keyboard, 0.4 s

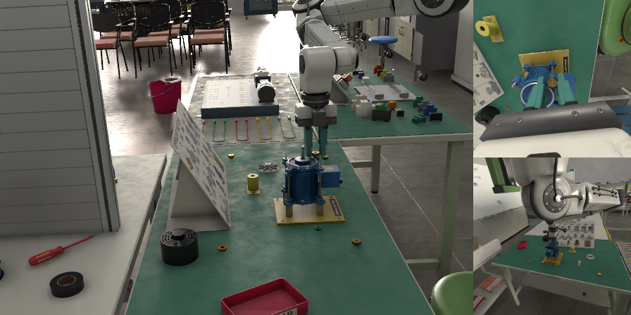R 176 481 1281, 0 100 0, 100 0 9, 25. Base. Camera 1369, -2 36 93, 100 5 0

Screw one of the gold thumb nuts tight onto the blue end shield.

> w1 q48
